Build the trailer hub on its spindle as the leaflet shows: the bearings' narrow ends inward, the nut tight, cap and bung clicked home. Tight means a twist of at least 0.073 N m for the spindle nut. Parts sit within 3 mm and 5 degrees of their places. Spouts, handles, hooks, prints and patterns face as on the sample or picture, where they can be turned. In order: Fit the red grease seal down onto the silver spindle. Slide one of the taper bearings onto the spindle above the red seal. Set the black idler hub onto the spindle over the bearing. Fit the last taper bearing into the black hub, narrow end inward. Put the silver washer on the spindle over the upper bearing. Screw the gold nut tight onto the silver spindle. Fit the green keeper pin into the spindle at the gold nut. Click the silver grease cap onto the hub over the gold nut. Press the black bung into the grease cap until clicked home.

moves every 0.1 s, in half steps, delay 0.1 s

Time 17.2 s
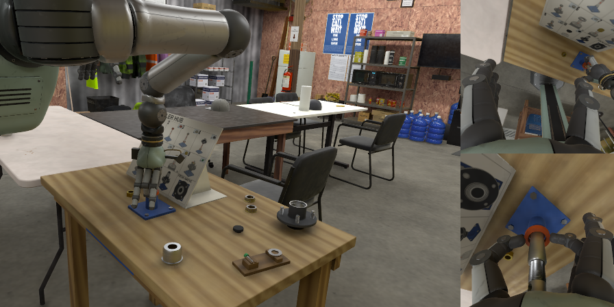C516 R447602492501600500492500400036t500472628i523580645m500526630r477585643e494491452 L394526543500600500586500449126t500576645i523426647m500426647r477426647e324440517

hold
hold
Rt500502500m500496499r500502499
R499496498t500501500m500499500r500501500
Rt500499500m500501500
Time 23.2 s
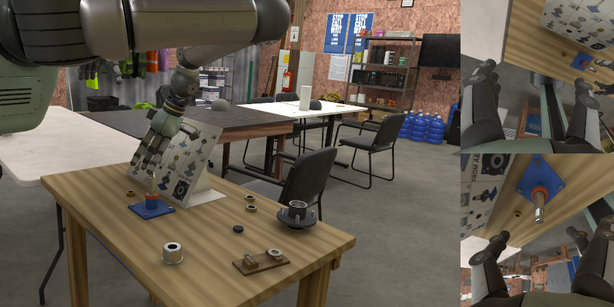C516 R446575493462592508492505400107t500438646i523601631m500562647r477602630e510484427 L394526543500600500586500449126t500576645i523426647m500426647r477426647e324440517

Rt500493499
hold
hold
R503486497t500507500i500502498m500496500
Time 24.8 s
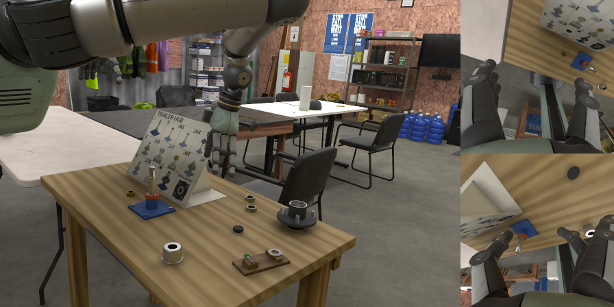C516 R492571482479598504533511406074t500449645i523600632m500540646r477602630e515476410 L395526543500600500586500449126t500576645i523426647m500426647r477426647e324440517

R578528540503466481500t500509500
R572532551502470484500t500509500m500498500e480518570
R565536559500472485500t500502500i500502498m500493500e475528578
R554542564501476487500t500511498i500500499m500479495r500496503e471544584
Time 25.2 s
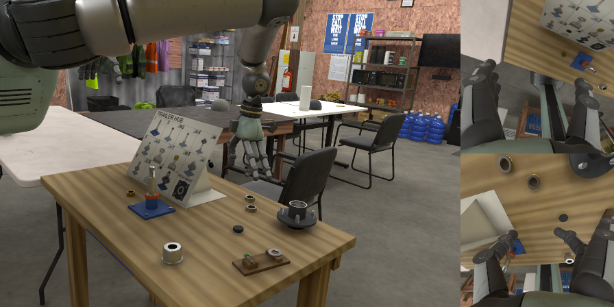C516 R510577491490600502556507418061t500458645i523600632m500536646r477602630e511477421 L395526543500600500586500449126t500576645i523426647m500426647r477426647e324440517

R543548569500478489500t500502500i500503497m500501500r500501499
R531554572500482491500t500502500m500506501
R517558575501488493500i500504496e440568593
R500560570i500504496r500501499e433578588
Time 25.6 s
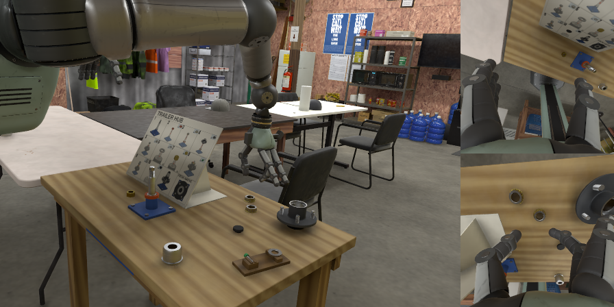C516 R522588506498600500570501428050t500463645i523599633m500531646r477602630e503486440 L395526543500600500586500449126t500576645i523426647m500426647r477426647e324440517

R486562563e424580585
R483544547501500497500i500504496e432560564
R483528527
R490510513
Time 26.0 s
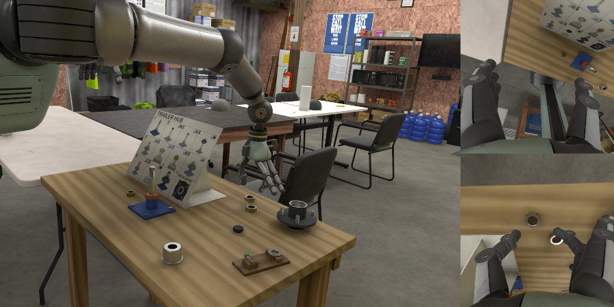C516 R521600519500600499571500430055t500462645i523598633m500535647r477602629e489501456 L394526543500600500586500449126t500576645i523426647m500426647r477426647e324440517

hold
Ri500504496
hold
hold
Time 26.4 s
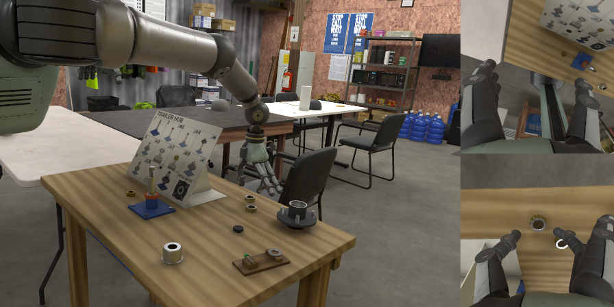C516 R520601522500600500571500430055t500462645i523598633m500535647r477603629e486503458 L394526543500600500586500449126t500576645i523426647m500426647r477426647e324440517

Ri500507494
R495498493
Ri500504496
hold
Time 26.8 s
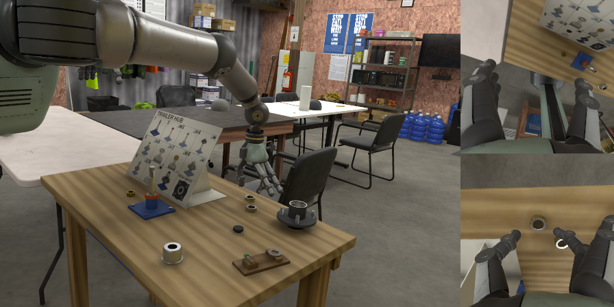C516 R520602521500600500571500430055t500462645i523603629m500535647r477603629e487503458 L394526543500600500586500449126t500576645i523426647m500426647r477426647e324440517

hold
R499508494t500502500m500498500
R501520493t500505500m500495500
R501526493
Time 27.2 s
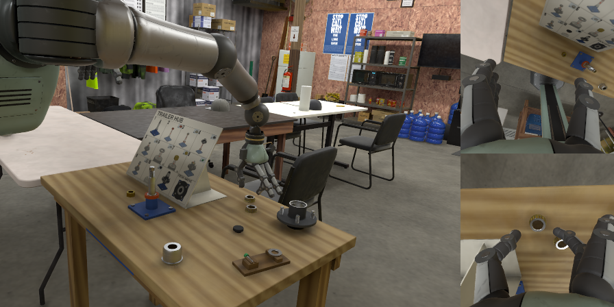C516 R520603521500600500571500430054t500463645i523598633m500534647r477603629e487503458 L394526543500600500586500449126t500576645i523426647m500426647r477426647e324440517

R500524496t500505500m500495500
R498520496t500505500m500495500
R498516496t500505500m500495500
R498508496t500505500m500495500
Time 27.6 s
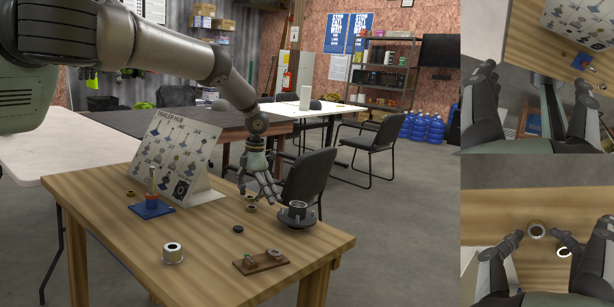C516 R520609521500600500571500430043t500468645i523598633m500528647r477603629e485508459 L394526543500600500586500449126t500576645i523426647m500426647r477426647e324440517

Rt500505500m500495500
Rt500506500m500495500
Rt500505500m500495500
Rt500505500m500495500
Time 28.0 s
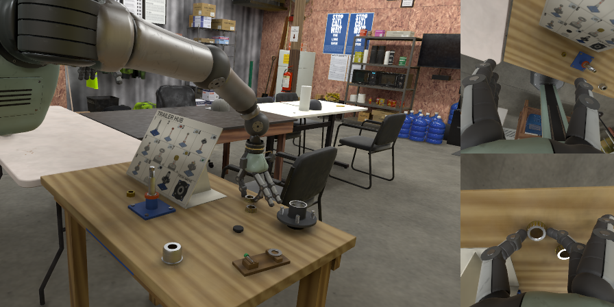C516 R520610521500600500571500430032t500474645i523598633m500523647r477603629e484510459 L394526543500600500586500449126t500576645i523426647m500426647r477426647e324440517

Rt500501499m500498499
Rt500506498i500503497m500491497r500498502
Rt500510496i500499500m500484494r500495504
Rt500513496i500497503m500480493r500494505
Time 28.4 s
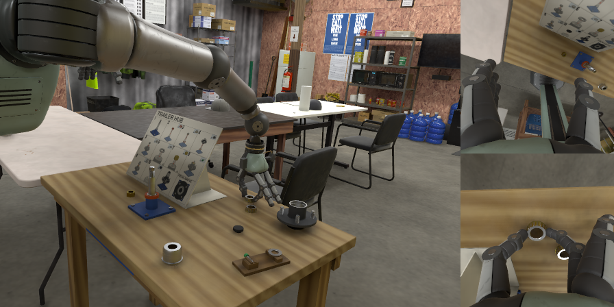C516 R520610521500600500571500430028t500475645i523598634m500521646r477602630e484509459 L394526543500600500586500449126t500576645i523426647m500426647r477426647e324440517

Rt500513496i500496503r500494505
Rt500513496i500496503r500494505
Ri500496503r500493505
Ri500495503r500493505
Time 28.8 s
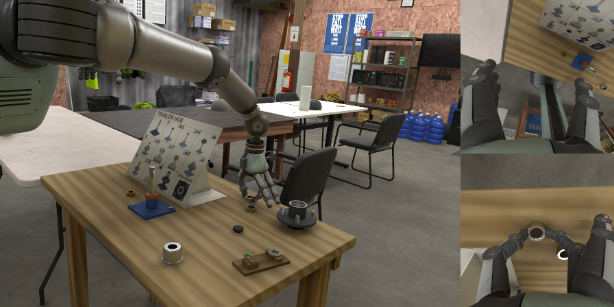C516 R520610521500600500571500430027t500476645i523592638m500520646r477595636e484510459 L394526543500600500586500449126t500576645i523426647m500426647r477426647e324440517

Ri500497502r500493504
R496494495r500493504
R498482494i500497502r500493504
R500464491i500497501r500493504
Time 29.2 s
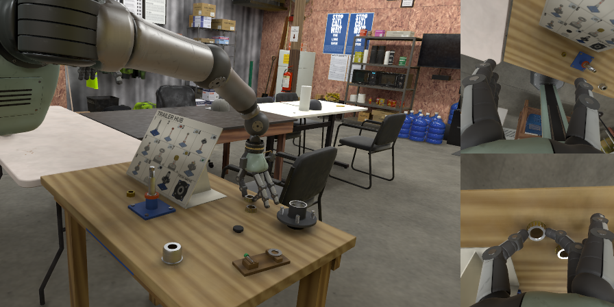C516 R520609521500600500571500430027t500476645i523589640m500520646r477586641e484509459 L394526543500600500586500449126t500576645i523426647m500426647r477426647e324440517

R506440480i500498501r500493504
R514416468i500498501
R521408458i500496502r500497501
R518410451
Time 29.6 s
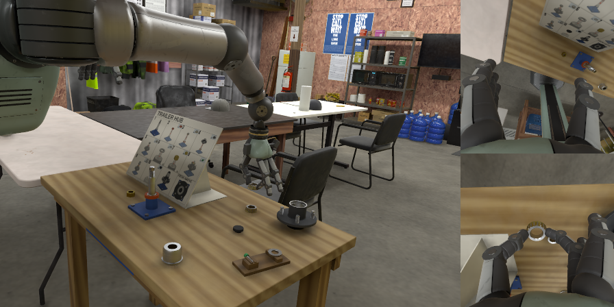C516 R523595517501600500571500430026t500476645i523586642m500520646r477579645e493498453 L394526543500600500586500449126t500576645i523426647m500426647r477426647e324440517

R507414445
R489418439i500497501
R471426434
R456436434i500497501r500499500
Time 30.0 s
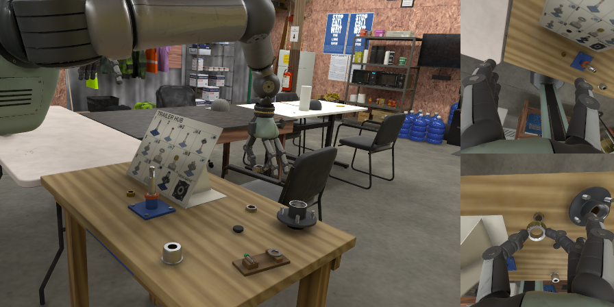C516 R523577505501600501571500430026t500476645i523581644m500520646r477578645e504483438 L395526543500600500586500449126t500576645i523426647m500426647r477426647e324440517

R445442432
R437450436e516460441
R429458441e509462450
R420466445e507474460
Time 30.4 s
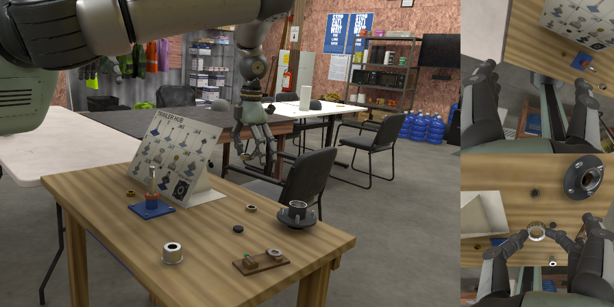C516 R511565490501600501571500430026t500476645i523579645m500520646r477577645e511474421 L395526543500600500586500449126t500576645i523426647m500426647r477426647e324440517

R410474454e497468477
R405482467e491468495
R399494483
R396504497
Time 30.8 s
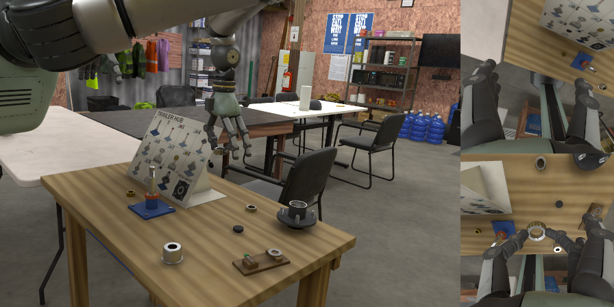C516 R491561482501600501571500430026t500476645i523579645m500520646r477577645e511467414 L395526543500600500586500449126t500576645i523426647m500426647r477426647e325440517

R398514507
R403518518
R404524524e468506573
R405526526e463506575
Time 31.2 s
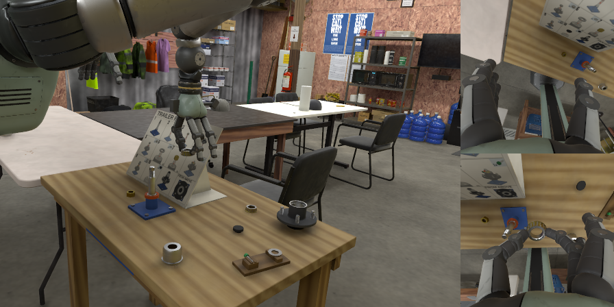C516 R470564484501600500571499430026t500476645i523579645m500520646r477577645e507467425 L395526543500600500586500449126t500576645i523426647m500426647r477426647e325440517

R406526525e457512577
R411524526e460514569
R434516520501500502500
R461510510
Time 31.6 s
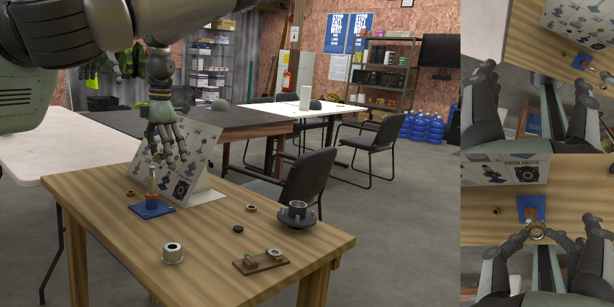C516 R450570491501600500571499430026t500476645i523579645m500520646r477577645e498469441 L394526543500600500586500449126t500576645i523426647m500426647r477426647e325440517

R482504503
hold
hold
hold
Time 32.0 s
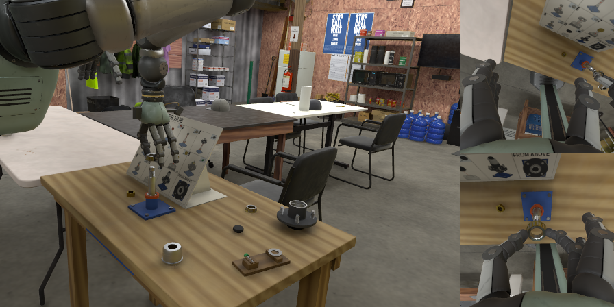C516 R447571492500600500571500430026t500476645i523579645m500520646r477577645e495470445 L394526543500600500586500449126t500576645i523426647m500426647r477426647e324440517

R499498498
hold
R500498500
hold
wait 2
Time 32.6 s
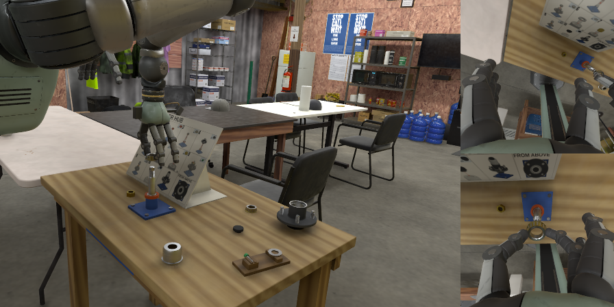C516 R447571492500600500571500430026t500476645i523579645m500520646r477577645e495470445 L394526543500600500586500449126t500576645i523426647m500426647r477426647e324440517

R501514497499500498500
R501532497
R502550499499500498500
R502558499
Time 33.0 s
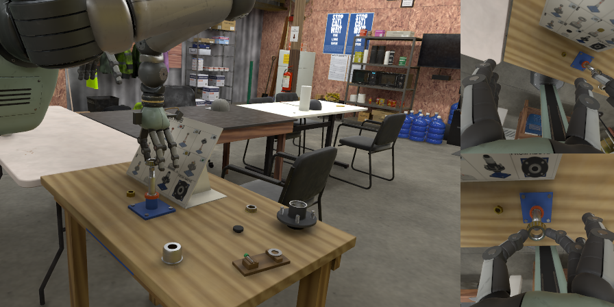C516 R447576492501600500571499430026t500476645i523579645m500520646r477577645e494472447 L394526543500600500586500449126t500576645i523426647m500426647r477426647e324440517

R499552498
R499542498500500500500
R500548496
R501554497
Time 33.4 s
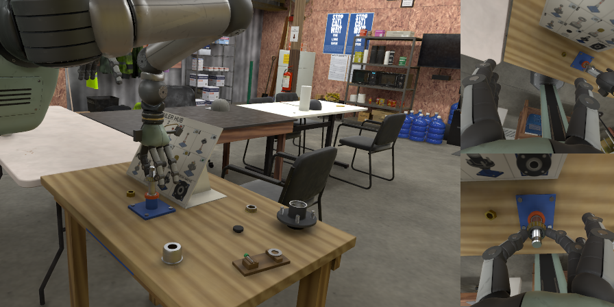C516 R447588492501600499571498430026t500476645i523579645m500520646r477577645e494480450 L394526543500600500586500449126t500576645i523426647m500426647r477426647e324440517

R501546497
R501530497e493516509
R501512497
hold
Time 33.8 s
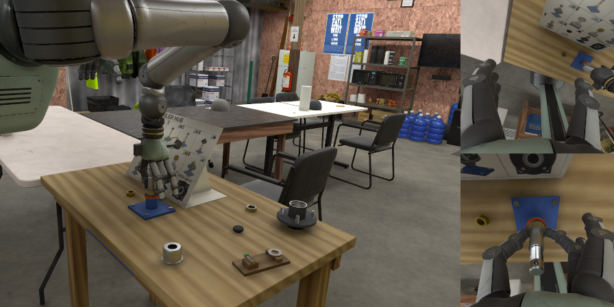C516 R447597492501600499572498430026t500476645i523579645m500520646r477577645e493486452 L394526543500600500586500449126t500576645i523426647m500426647r477426647e324440517

hold
R501498497
Rt500510497i500499500m500486495
Rt500503499m500495498
R499496498t500499500i500501500m500501500
Ri500501500
Rm500501500
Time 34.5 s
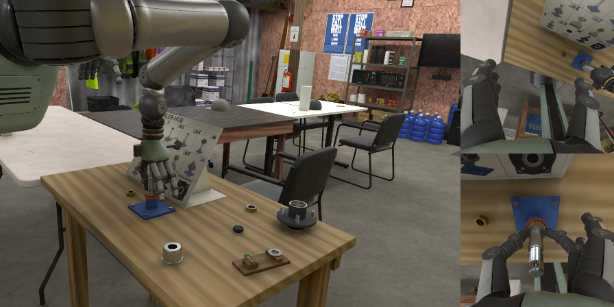C516 R447597492501600499571498430029t500475645i523578645m500521646r477577645e493486452 L394526543500600500586500449126t500576645i523426647m500426647r477426647e324440518

Rt500499500m500501500
Rt500497500i500503499m500504500r500503499
Rt500492500i500510495m500507500r500510495
Rt500492500i500514492m500509500r500514493
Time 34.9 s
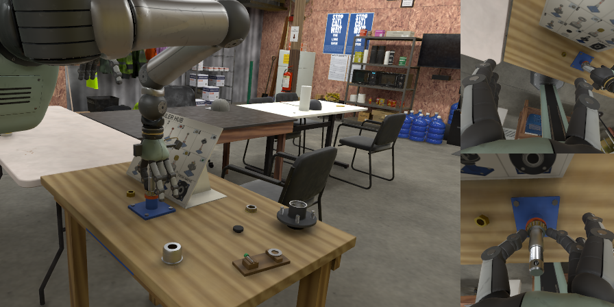C516 R447597492501600499571498430032t500474645i523580644m500523647r477577645e493486452 L394526543500600500586500449126t500576645i523426647m500426647r477426647e324440518

Rt500495500i500516489r500514492
Rr500513492
R501496497i500510492r500511492
R501484497t500496500m500504500r500509493
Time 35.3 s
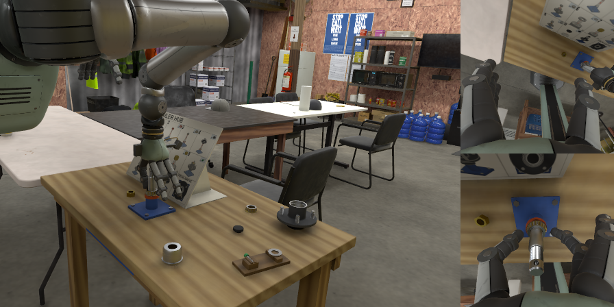C516 R447597492501600499571498430046t500467645i523596635m500531647r477593636e493486452 L394526543500600500586500449126t500576645i523426647m500426647r477426647e324440518

R499466498t500492500m500507500
R500440500t500489500i500502498m500510500r500504497
R502418499r500502498
R507406497
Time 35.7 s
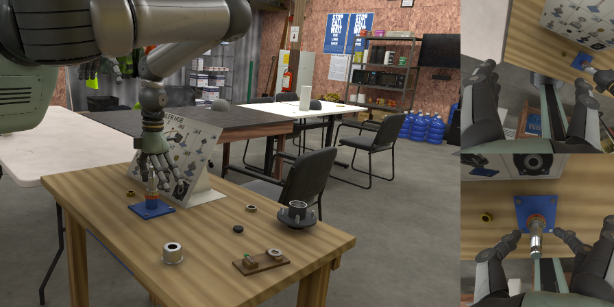C516 R447590492501600499571498430058t500462645i523601630m500537647r477602630e494481450 L394526543500600500586500449126t500576645i523426647m500426647r477426647e324440518

R520408496m500503500
R547426493r500502498
R572450491500502500500m500501500e529468446
R589480490500504500500r500503497
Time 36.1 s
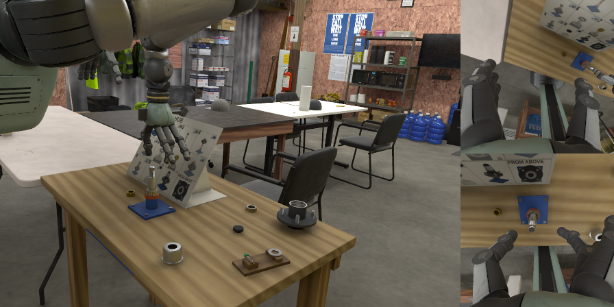C516 R452571491501600499571499430068t500456645i523602629m500542647r477600631e497470442 L394526543500600500586500449126t500576645i523426647m500426647r477426647e324440518

R596500489500504500500
R597510487500504500500
R597514487500504500500
R595514487500504500500
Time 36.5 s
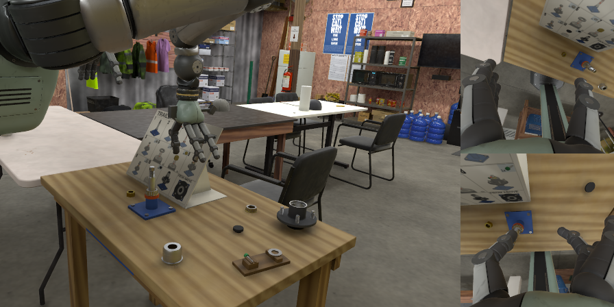C516 R473569489501600499569499428069t500456645i523602629m500542647r477601631e505470430 L394526543500600500586500449126t500576645i523426647m500426647r477426647e324440517

R597514487501504497500
R595514487501506497500e515508469
R595514487500506500500e511508476
R597512488500506500500e510508478
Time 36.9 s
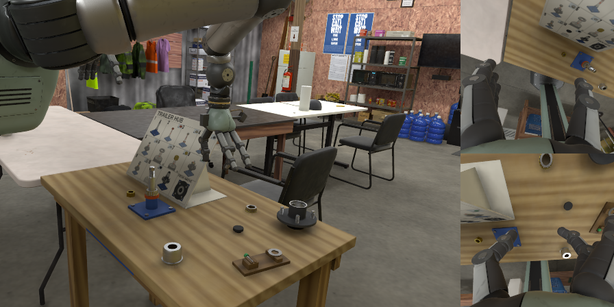C516 R494573486501600499567499426069t500456645i523602629m500542647r477600631e510472421 L395526543500600500586500449126t500576645i523426647m500426647r477426647e324440517

R596512489
R593514488501504497500
R595514487501506497500e509526492
R597512487502506499500e509532496
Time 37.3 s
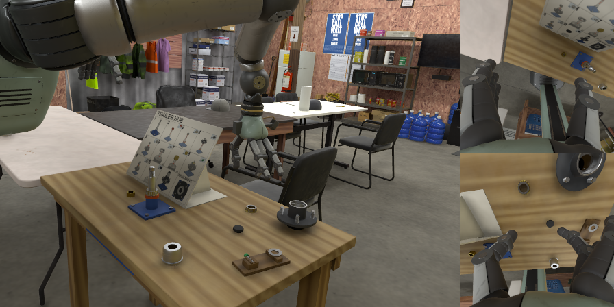C516 R516576484500600499564499423069t500456645i523602629m500542647r477600631e512475417 L395526543500600500586500449126t500576645i523426647m500426647r477426647e324440517

R595514487500506500500
R593514488
R589516490501504497500e498530525
R578536490e499548527
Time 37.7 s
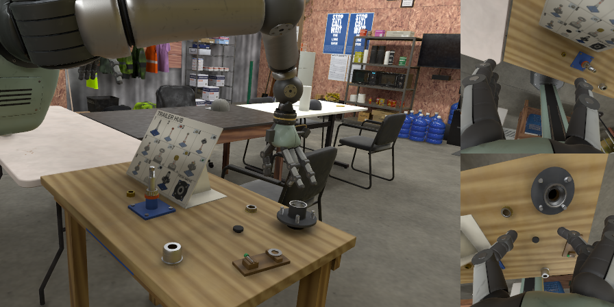C516 R537579481500600500561500421069t500456645i523602629m500542647r477600631e513480417 L395526543500600500586500449126t500576645i523426647m500426647r477426647e324440517

R560552492502504499500e496550530
R533550495
R512536497
R499516498
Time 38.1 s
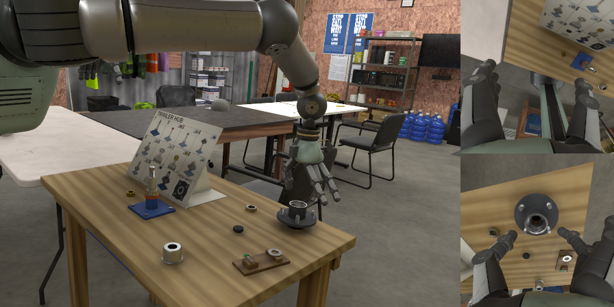C516 R551589480499600500559500419069t500456645i523602629m500542647r477600631e513489422 L395526543500600500586500449126t500576645i523426647m500426647r477426647e324440517

hold
hold
hold
hold
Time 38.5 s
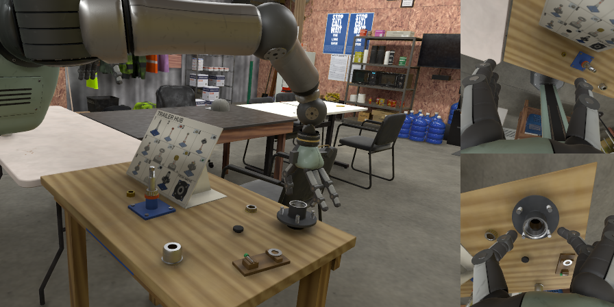C516 R551591480500600500559500419069t500456645i523602629m500542647r477600631e513490422 L395526543500600500586500449126t500576645i523426647m500426647r477426647e324440517

hold
hold
R496496500
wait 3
R496510500498502501500t500504500m500497500r500502498
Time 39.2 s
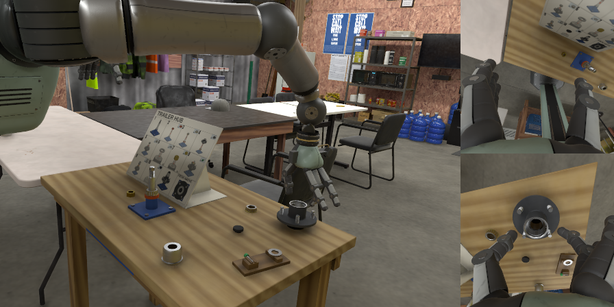C516 R551591480500600500559500419069t500456645i523602629m500542647r477600631e513490422 L395526543500600500586500449126t500576645i523426647m500426647r477426647e324440517

R494522501t500505500m500495500
R494526501500502500500
R496526500t500505500m500495500e497530508
R497524497t500505500m500495500
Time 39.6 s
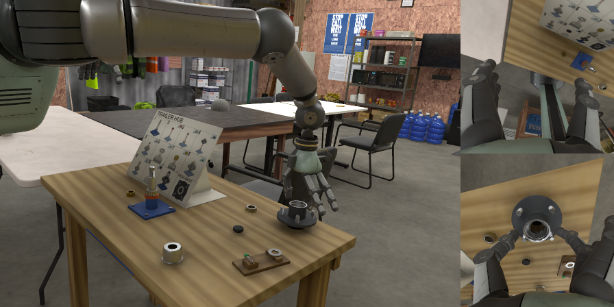C516 R550595480500600500558500418062t500460645i523602629m500539647r477600632e512493424 L395526543500600500586500449126t500576645i523426647m500426647r477426647e324440517

R498520494t500505500m500495500
R497510499t500505500m500495500
Rt500505500m500495500
Rt500505500m500495500
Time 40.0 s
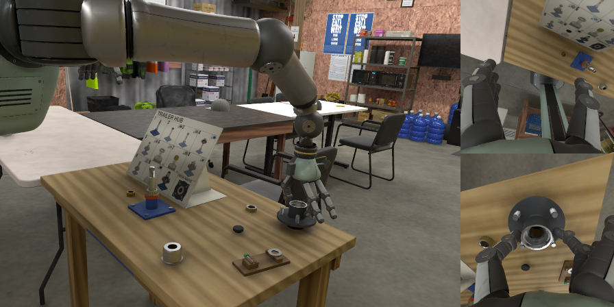C516 R550600480500600500558500418052t500464645i523602629m500534647r477600632e512497424 L395526543500600500586500449126t500576645i523426647m500426647r477426647e324440517

Rt500505500m500495500
Rt500505499m500492498
Rt500517495i500498502m500473491r500500499
Rt500529489i500496504m500458480r500497502
Rt500533487i500494505m500454476r500495504
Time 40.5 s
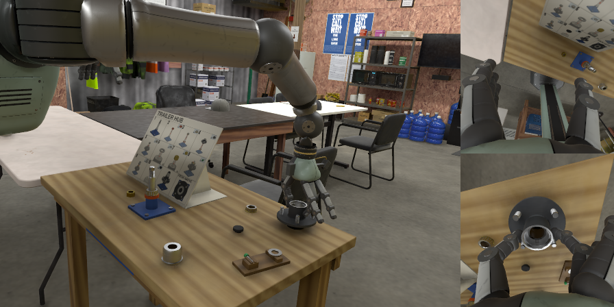C516 R550600480500600500558500418044t500468645i523602629m500530646r477599632e512497424 L395526543500600500586500449126t500576645i523426647m500426647r477426647e324440517

Rt500533487i500494505m500453476r500495504
Ri500494505r500497502
Ri500493505r500497502
Ri500493505
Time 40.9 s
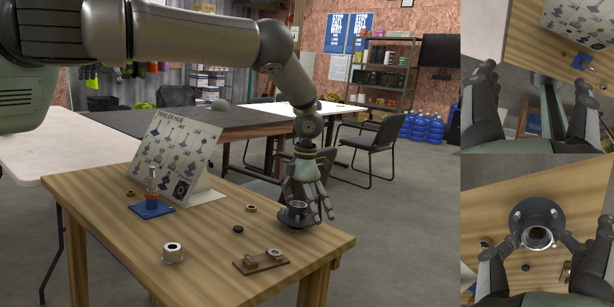C516 R550600480500600500558500418042t500469644i523596635m500529646r477591638e512497424 L395526543500600500586500449126t500576645i523426647m500426647r477426647e324440517

Ri500493504r500497502
Ri500493504r500497502
Ri500493504
Ri500493504
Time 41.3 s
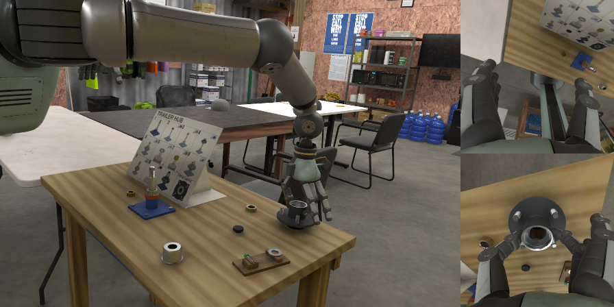C516 R550600480500600500558500418042t500469644i523587640m500529646r477588640e512497424 L395526543500600500586500449126t500576645i523426647m500426647r477426647e324440517

Ri500493503
hold
R498494496
hold
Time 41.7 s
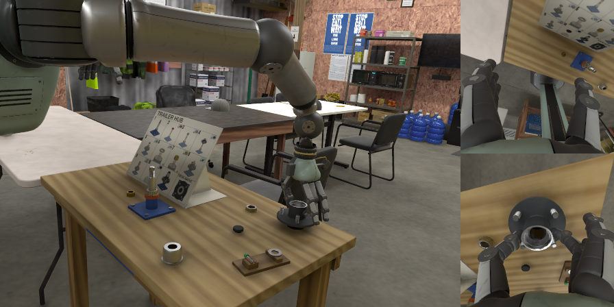C516 R550600480500600500558500418042t500469644i523578644m500529646r477587641e512497424 L395526543500600500586500449126t500576645i523426647m500426647r477426647e324440517

hold
R495480498
R488466498
R466448506
R440436508
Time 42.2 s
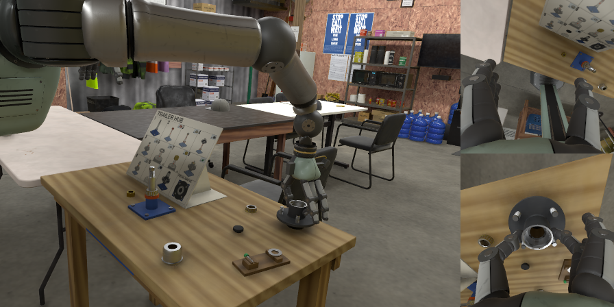C516 R550599480500600499558500418042t500469644i523578644m500529646r477587641e513495422 L395526543500600500586500449126t500576645i523426647m500426647r477426647e324440517

R422428510502498499500
R416438508500496500500
R417450510
R414454509500498500500
